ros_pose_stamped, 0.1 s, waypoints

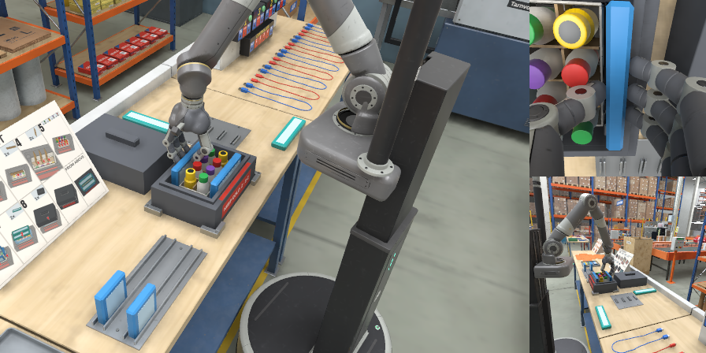R 458 249 123, 4 1 -100, 98 21 4, 19, tips 0 -24 176, 30 19 179, 0 19 178, -30 20 178. Base. Camera -308 1117 965, 39 -69 -61, -81 -57 12
pose: {position: {x: 0.4579, y: 0.2493, z: 0.1225}, orientation: {x: 0.628, y: 0.778, z: 0.016, w: 0.013}}
gripper: {position: 0.0194}
thumb: {thumb_x: 0.0000, thumb_y: -0.0236, thumb_z: 0.1761}
index: {index_x: 0.0303, index_y: 0.0186, index_z: 0.1788}
middle: {middle_x: 0.0000, middle_y: 0.0191, middle_z: 0.1782}
ring: {ring_x: -0.0303, ring_y: 0.0195, ring_z: 0.1784}
base: {forward: 0.0000, left: 0.0000, turn_left: 0.000}

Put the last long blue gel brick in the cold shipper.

pose: {position: {x: 0.4595, y: 0.2504, z: 0.1241}, orientation: {x: 0.628, y: 0.778, z: 0.016, w: 0.013}}
gripper: {position: 0.0247}
thumb: {thumb_x: 0.0000, thumb_y: -0.0266, thumb_z: 0.1761}
index: {index_x: 0.0303, index_y: 0.0226, index_z: 0.1788}
middle: {middle_x: 0.0000, middle_y: 0.0231, middle_z: 0.1782}
ring: {ring_x: -0.0303, ring_y: 0.0235, ring_z: 0.1784}
base: {forward: -0.0004, left: 0.0000, turn_left: 0.001}
